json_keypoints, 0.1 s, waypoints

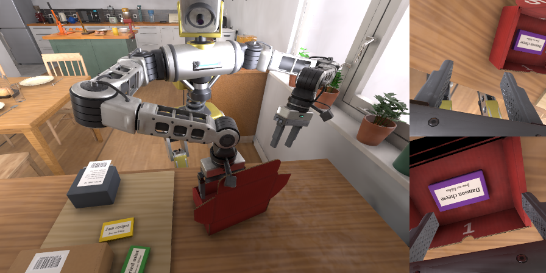R 430 -97 107, 0 1 -100, -7 -100 -1, 104. L 398 142 186, 10 -27 -96, -1 -96 27, 60. Base. Camera 738 -285 564, -74 32 -59, 39 92 1
{"right": {"points": [430.1, -97.8, 227.1, 434.6, -35.4, 107.4, 426.1, -158.8, 106.7]}, "left": {"points": [386.1, 174.8, 300.7, 397.9, 103.7, 196.8, 398.5, 180.3, 175.0]}, "base": [0.0, 0.0, 0.000]}

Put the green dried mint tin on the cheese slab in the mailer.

{"right": {"points": [419.9, -146.5, 237.1, 428.5, -87.2, 116.8, 411.2, -206.7, 117.3]}, "left": {"points": [384.7, 174.6, 301.4, 397.3, 104.0, 197.3, 398.3, 180.6, 175.9]}, "base": [-0.2, 0.0, 0.000]}
